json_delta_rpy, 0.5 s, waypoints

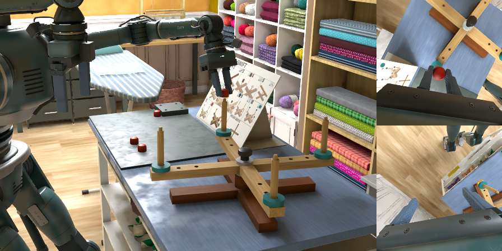R 353 -326 360, 0 0 -100, 0 100 0, 110. L 605 231 235, 24 -25 -94, -71 -71 0, 29. Base. Camera 744 -1241 634, -16 93 -33, 99 17 0

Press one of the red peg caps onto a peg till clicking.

{"right": {"position": {"x": -0.1, "y": 0.2, "z": 0.2}}, "left": {"position": {"x": 1.9, "y": 1.0, "z": -19.9}, "rotation": {"roll": -0.5, "pitch": -0.5, "yaw": 0.0}, "grip": 0.00}, "base": {"forward": -0.1, "left": 0.1, "turn_left": 0.0}}
